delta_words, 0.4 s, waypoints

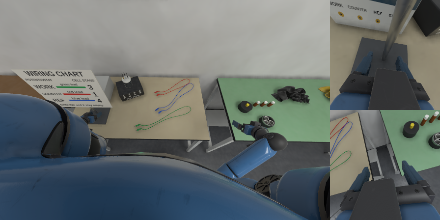R 485 641 255, 9 75 65, 99 0 -14, 94. L -592 838 430, 3 63 78, 100 0 -3, 68. Base. Camera 882, 0 87 49, 100 0 0

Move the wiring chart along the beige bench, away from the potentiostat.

R right 0 L down 3 away 25 tipaway 0 B500500500
